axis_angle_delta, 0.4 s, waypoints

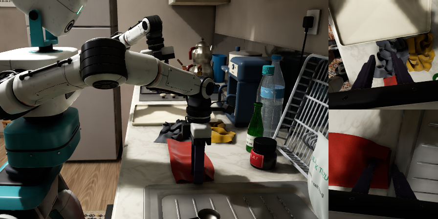R 525 -206 15, 0 -2 -100, 0 -100 2, 42. L 451 224 171, 18 1 -98, 98 0 18, 39. Base. Camera 389 -972 446, 5 96 -29, 100 -5 0

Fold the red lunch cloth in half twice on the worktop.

right position: 0.0 1.2 -0.4; rotation: 0.08 0.80 0.60 0.1; gripper: 4.2
left position: 0.0 0.0 0.0
base: 0.0 0.0 0.0
